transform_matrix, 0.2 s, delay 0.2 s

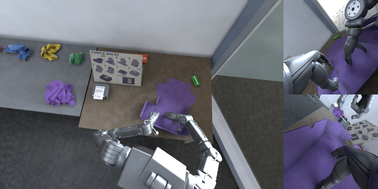R 458 -20 13, 2 3 -100, 9 100 4, 81, tips 15 -10 103, 17 90 104, 3 91 106, -11 90 102, -24 88 86. L 398 89 132, 17 -2 -98, -97 15 -18, 24, tips 13 -14 100, 14 -63 98, 5 -36 61, -8 -34 53, -18 -33 49. Base. Camera 106 72 1374, 32 14 -94, 37 -93 -1
right matrix: -0.996 0.089 0.019 0.458 0.089 0.995 0.034 -0.020 -0.016 0.035 -0.999 0.013; gripper: 0.081; thumb: 0.015 -0.010 0.103; index: 0.017 0.090 0.104; middle: 0.003 0.091 0.106; ring: -0.011 0.090 0.102; little: -0.024 0.088 0.086
left matrix: -0.148 -0.974 0.174 0.398 -0.989 0.147 -0.024 0.089 -0.002 -0.175 -0.984 0.132; gripper: 0.024; thumb: 0.013 -0.014 0.100; index: 0.014 -0.063 0.098; middle: 0.005 -0.036 0.061; ring: -0.008 -0.034 0.053; little: -0.018 -0.033 0.049
base: 0.000 0.000 0.000

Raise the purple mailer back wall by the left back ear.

right matrix: -0.996 0.091 0.018 0.457 0.092 0.995 0.030 -0.020 -0.015 0.031 -0.999 0.009; thumb: 0.015 -0.006 0.104; index: 0.017 0.089 0.104; middle: 0.002 0.090 0.106; little: -0.024 0.088 0.085
left matrix: -0.149 -0.973 0.174 0.398 -0.989 0.146 -0.025 0.089 -0.001 -0.176 -0.984 0.133; gripper: 0.032; thumb: 0.013 -0.008 0.093; index: 0.013 -0.072 0.093; middle: 0.005 -0.036 0.062; ring: -0.008 -0.034 0.055; little: -0.018 -0.033 0.050
